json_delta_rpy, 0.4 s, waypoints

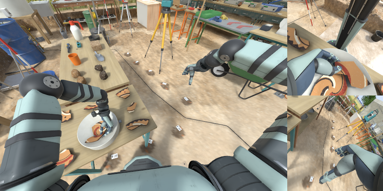R 545 -319 1093, -8 8 -99, 100 -4 -8, 81, tips 13 -10 103, 18 89 104, 3 90 105, -11 90 102. L 331 220 890, -58 58 -58, 30 81 50, 4, tips 13 -32 104, 20 -49 106, 5 -49 105, -8 -36 47. Base. Head -6 52. Camera 130 -9 1492, 61 -6 -79, -10 -99 0

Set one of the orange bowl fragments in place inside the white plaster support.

{"right": {"position": {"x": 0.0, "y": -0.1, "z": 0.0}}, "left": {"position": {"x": -8.0, "y": 0.3, "z": -7.3}, "rotation": {"roll": -8.2, "pitch": -6.3, "yaw": 6.5}, "grip": 0.06, "thumb": {"thumb_x": 0.0, "thumb_y": 0.9, "thumb_z": 0.0}, "index": {"index_x": 0.1, "index_y": 0.6, "index_z": 0.1}, "middle": {"middle_x": 0.1, "middle_y": -0.1, "middle_z": 0.0}, "ring": {"ring_x": 0.0, "ring_y": 0.0, "ring_z": -0.1}}, "base": {"forward": 0.0, "left": -0.2, "turn_left": 0.0}, "head": {"pan": 0.2, "tilt": -0.1}}
